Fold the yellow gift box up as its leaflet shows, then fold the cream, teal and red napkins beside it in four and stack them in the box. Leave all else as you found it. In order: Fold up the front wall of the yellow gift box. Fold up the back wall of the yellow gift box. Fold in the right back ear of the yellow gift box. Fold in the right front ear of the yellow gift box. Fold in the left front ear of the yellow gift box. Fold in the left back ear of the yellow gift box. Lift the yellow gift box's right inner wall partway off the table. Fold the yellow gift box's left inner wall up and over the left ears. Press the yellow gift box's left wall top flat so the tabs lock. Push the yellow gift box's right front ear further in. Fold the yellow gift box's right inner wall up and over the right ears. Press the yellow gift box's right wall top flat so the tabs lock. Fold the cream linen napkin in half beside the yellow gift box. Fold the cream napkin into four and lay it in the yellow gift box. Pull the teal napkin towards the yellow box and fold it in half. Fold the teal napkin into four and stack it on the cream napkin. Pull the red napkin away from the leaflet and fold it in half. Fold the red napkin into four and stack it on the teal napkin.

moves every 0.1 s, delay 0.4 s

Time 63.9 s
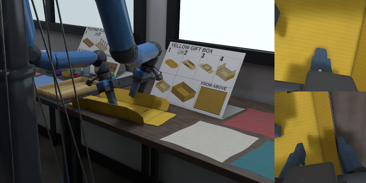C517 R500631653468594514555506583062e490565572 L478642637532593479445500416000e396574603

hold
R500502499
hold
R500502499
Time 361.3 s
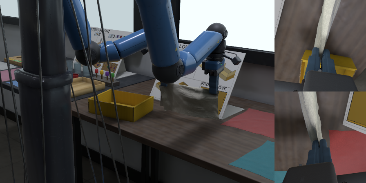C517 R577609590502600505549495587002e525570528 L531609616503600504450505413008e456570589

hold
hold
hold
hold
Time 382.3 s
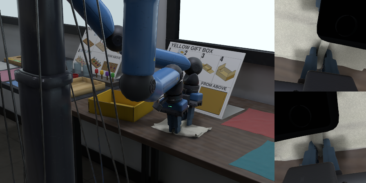C517 R539643574509599513581500442015e502573494 L552642591491599487419501559013e483556587

hold
hold
hold
hold
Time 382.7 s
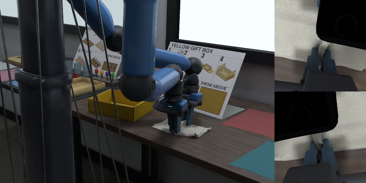C517 R539643574509599513581500442011e502573493 L552642591492599487419501559010e483556587

R500500500 L500500500
R500500500500500500505
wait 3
R500498500500500500497 L500498500500500500497
R500494500500500500497 L500494500500500500506
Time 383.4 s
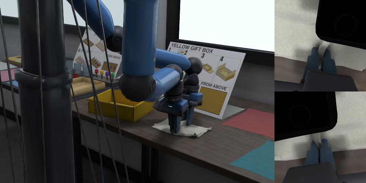C517 R539643573509599513581500442007e502574493 L552642591492599487419501559010e483556587

R500490500500500500506 L500490500
R500487500 L500487500
R500484500500500500506 L500484500
R500481500 L500481500500500500506
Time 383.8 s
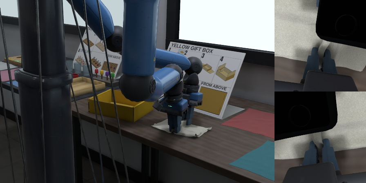C517 R539642574509599513581500442013e502573493 L552642591491599487419501559010e482556587

R500479500 L499479500
R500480500 L499480500
R500488500 L500487500
R500496500
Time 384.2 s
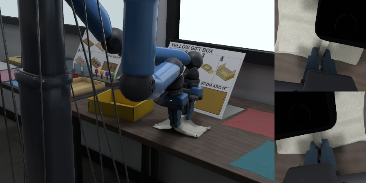C517 R539636573509599513581500442010e501573493 L552635591492599487419501559010e480558587

R500499500500500500506
hold
R500500500500500500506
hold
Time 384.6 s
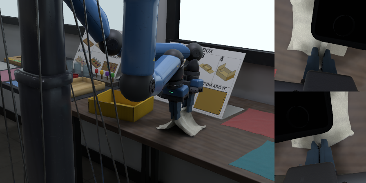C517 R539629573509599513581500442006e501573493 L552628591492599487419501559010e478559587

hold
hold
hold
L499499500
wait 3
R499488500 L500489500
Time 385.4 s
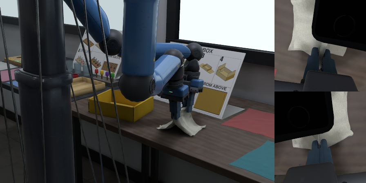C517 R539629574509599513581500442004e501573493 L552629591492599487419501559010e478559587

R499477500 L500477500
R500472500 L500472500
R500472500500499500500 L498472500500499500500
R501478500499492500500 L495478503500492500500
R501484500499485499500 L492484506499485500500
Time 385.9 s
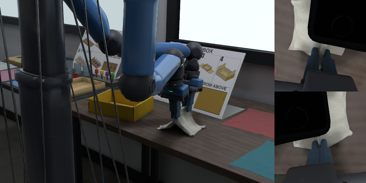C517 R539628573509599513581500442004e501573493 L551628591492599487419501559010e478560587

R500487502499483498500 L488487509499483499500
R498488505499482498500 L485488510499483498500
R496488507499482497500 L484488511499482497500
R495487509499482496500 L482488513499482497500
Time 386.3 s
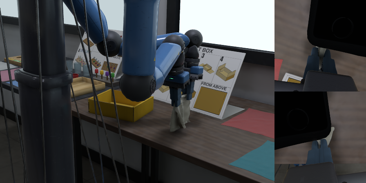C517 R539615573509599513584500446004e502574494 L551615591493599487416501554010e476561587

R493488511499482496500 L480489514499482497500
R492489512499482496500 L479489514499482496500
R491490513500482496500 L478490514499482496500
R490490515500482495500 L477491515500483495500
